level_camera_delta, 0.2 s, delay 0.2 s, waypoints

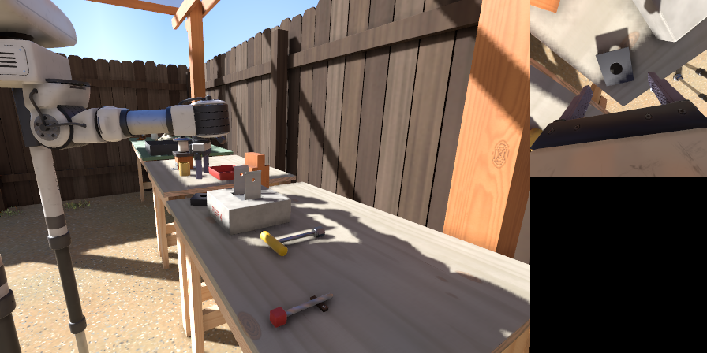R -244 233 1042, 0 100 -1, -3 -1 -100, 98. Base. Camera 358, 0 23 97, 100 -1 0

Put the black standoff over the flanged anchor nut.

R497556503501500500500 B500500500
